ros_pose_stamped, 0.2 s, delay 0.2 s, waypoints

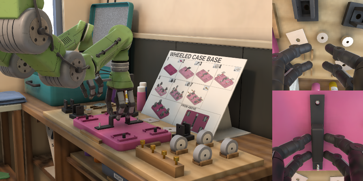R 463 28 81, 0 1 -100, -2 100 1, 20, tips 18 -18 146, 18 18 147, -18 17 147, -18 -18 146. L 500 311 97, 13 0 -99, -5 100 0, 22, tips 18 20 144, 18 -18 144, -18 -17 144, -18 17 144. Base. Camera -167 -1060 404, 53 83 -19, 84 -54 0
right_pose: {position: {x: 0.4629, y: 0.0279, z: 0.0814}, orientation: {x: 0.010, y: -1.000, z: -0.003, w: 0.001}}
right_gripper: {position: 0.0196}
right_thumb: {thumb_x: 0.0185, thumb_y: -0.0175, thumb_z: 0.1464}
right_index: {index_x: 0.0184, index_y: 0.0181, index_z: 0.1467}
right_middle: {middle_x: -0.0184, middle_y: 0.0173, middle_z: 0.1466}
right_ring: {ring_x: -0.0184, ring_y: -0.0185, ring_z: 0.1462}
left_pose: {position: {x: 0.5002, y: 0.3112, z: 0.0970}, orientation: {x: -0.023, y: 0.998, z: 0.000, w: 0.066}}
left_gripper: {position: 0.0222}
left_thumb: {thumb_x: 0.0184, thumb_y: 0.0200, thumb_z: 0.1444}
left_index: {index_x: 0.0184, index_y: -0.0183, index_z: 0.1440}
left_middle: {middle_x: -0.0184, middle_y: -0.0168, middle_z: 0.1437}
left_ring: {ring_x: -0.0184, ring_y: 0.0168, ring_z: 0.1437}
base: {forward: 0.0000, left: 0.0000, turn_left: 0.000}

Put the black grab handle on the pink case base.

right_pose: {position: {x: 0.4575, y: 0.0195, z: 0.1214}, orientation: {x: 0.011, y: -1.000, z: -0.003, w: 0.002}}
right_gripper: {position: 0.0334}
right_thumb: {thumb_x: 0.0185, thumb_y: -0.0249, thumb_z: 0.1465}
right_index: {index_x: 0.0184, index_y: 0.0256, index_z: 0.1468}
right_middle: {middle_x: -0.0184, middle_y: 0.0250, middle_z: 0.1467}
right_ring: {ring_x: -0.0184, ring_y: -0.0263, ring_z: 0.1463}
left_pose: {position: {x: 0.5045, y: 0.3220, z: 0.0807}, orientation: {x: -0.001, y: 0.995, z: -0.001, w: 0.103}}
left_gripper: {position: 0.0339}
left_thumb: {thumb_x: 0.0184, thumb_y: 0.0250, thumb_z: 0.1456}
left_index: {index_x: 0.0184, index_y: -0.0254, index_z: 0.1463}
left_middle: {middle_x: -0.0184, middle_y: -0.0255, middle_z: 0.1463}
left_ring: {ring_x: -0.0184, ring_y: 0.0255, ring_z: 0.1463}
base: {forward: -0.0003, left: 0.0003, turn_left: 0.000}
